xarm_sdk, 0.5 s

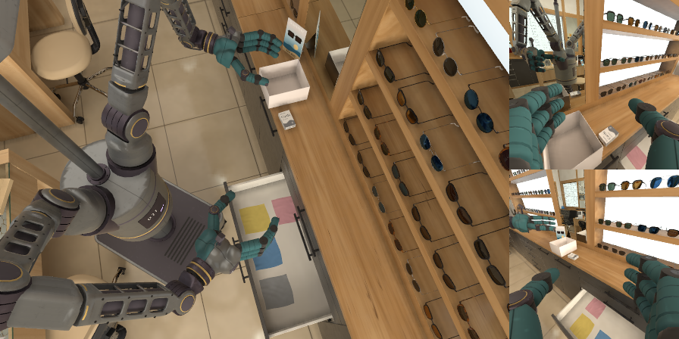R 585 123 757, 14 95 -26, 99 -14 1, 149, tips 0 -95 233, 37 82 235, 0 83 235, -37 83 235. L 332 730 723, 97 21 -15, 21 -98 3, 149, tips 0 94 233, 37 -82 235, 0 -82 235, -37 -82 235. Camera 741 -128 1883, -18 33 -93, 88 48 0
right.set_servo_cartesian([585.2, 123.2, 757.4, 176.9, -74.6, 84.8])
right.set_gripper_position(628)
right.move_thumb(0.0, -94.8, 232.6)
right.move_index(36.8, 82.5, 234.7)
right.move_middle(0.0, 82.5, 234.7)
right.move_ring(-36.8, 82.5, 234.7)
left.set_servo_cartesian([332.3, 730.1, 723.4, 170.0, -81.3, 22.1])
left.set_gripper_position(626)
left.move_thumb(0.0, 94.4, 232.6)
left.move_index(36.8, -82.4, 234.7)
left.move_middle(0.0, -82.4, 234.7)
left.move_ring(-36.8, -82.4, 234.7)

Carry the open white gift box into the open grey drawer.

right.set_servo_cartesian([549.7, 230.5, 734.3, 189.9, -68.0, 69.4])
right.set_gripper_position(466)
right.move_thumb(0.0, -76.2, 231.8)
right.move_index(36.9, 59.6, 234.6)
right.move_middle(0.0, 59.6, 234.6)
right.move_ring(-36.9, 59.6, 234.6)
left.set_servo_cartesian([309.6, 767.8, 707.5, 163.1, -73.6, 33.6])
left.set_gripper_position(466)
left.move_thumb(0.0, 75.8, 231.8)
left.move_index(36.9, -59.9, 234.7)
left.move_middle(0.0, -59.9, 234.7)
left.move_ring(-36.9, -59.9, 234.7)
